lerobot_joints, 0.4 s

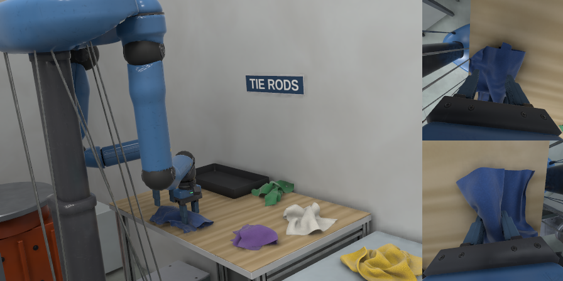R joints -42 -7 95 0 -88 -47, 310 -6 874, 0 0 -100, -100 1 0, 38. L joints -28 -20 116 1 -98 -63, 277 105 930, -4 0 -100, 100 -1 -4, 58. Torso joints 845. Base. Camera -632 -1452 1544, 58 78 -22, 79 -61 -9
{"right_j1.pos": -42.3, "right_j2.pos": -6.5, "right_j3.pos": 94.8, "right_j4.pos": 0.1, "right_j5.pos": -88.4, "right_j6.pos": -47.3, "right_grip.pos": 41, "left_j1.pos": -28.0, "left_j2.pos": -19.5, "left_j3.pos": 115.9, "left_j4.pos": 1.4, "left_j5.pos": -98.4, "left_j6.pos": -62.6, "left_grip.pos": 61, "t1.pos": 845.1, "forward.pos": 0.0, "left.pos": 0.0, "turn_left.pos": 0.0}

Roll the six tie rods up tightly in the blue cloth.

{"right_j1.pos": -42.3, "right_j2.pos": -6.6, "right_j3.pos": 94.6, "right_j4.pos": 0.0, "right_j5.pos": -88.1, "right_j6.pos": -47.3, "right_grip.pos": 36, "left_j1.pos": -24.9, "left_j2.pos": -15.1, "left_j3.pos": 111.1, "left_j4.pos": 0.1, "left_j5.pos": -96.1, "left_j6.pos": -65.4, "left_grip.pos": 68, "t1.pos": 844.9, "forward.pos": 0.0, "left.pos": 0.0, "turn_left.pos": 0.0}
